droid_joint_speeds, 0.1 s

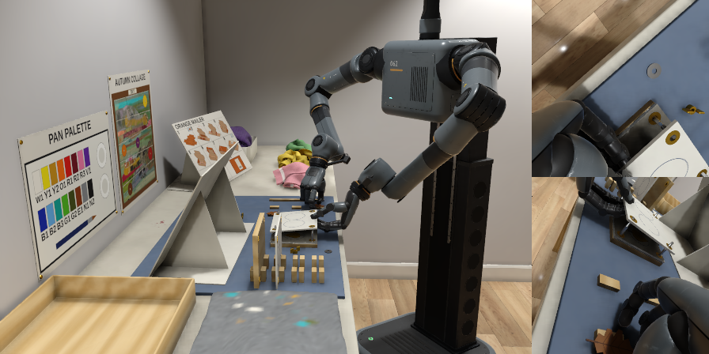R joints 20 72 -79 124 -7 -36 70, 379 -152 13, 0 -1 -100, 85 53 0, 26, tips 18 17 108, 27 76 109, 6 44 75, -13 40 66. L joints 58 55 -112 110 -17 -42 -80, 522 75 65, 84 -52 -14, 6 -18 98, 0, tips 17 -40 123, 24 -54 124, 6 -53 125, -13 -51 121. Torso joints 735. Base. Camera 1276 1236 557, -44 -86 -26, -89 46 -2

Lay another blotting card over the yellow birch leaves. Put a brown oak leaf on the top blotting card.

[0.00, 0.00, 0.00, 0.00, 0.00, 0.00, 0.00, 0.72, 0.000, 0.000, 0.000, 0.000, 0.000, 0.000, 0.000, 0.000, 0.000, 0.000, 0.000, 0.000, 0.06, -0.04, -0.03, 0.00, 0.16, -0.01, -0.08, 1.00, 0.000, 0.000, 0.000, 0.000, 0.000, 0.000, 0.000, 0.000, 0.000, 0.000, 0.000, 0.000, 0.000, 0.000, 0.000, 0.00]
